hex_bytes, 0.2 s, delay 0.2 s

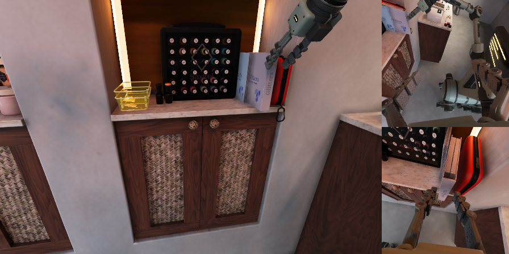R 254 36 561, -11 71 70, 99 0 16, 44. L -181 -113 234, 84 54 4, 32 -42 -85, 116. Camera 195, 0 39 92, 100 0 0

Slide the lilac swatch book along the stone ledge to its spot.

87D8048CB7ED7F98159FF800800800800800800000
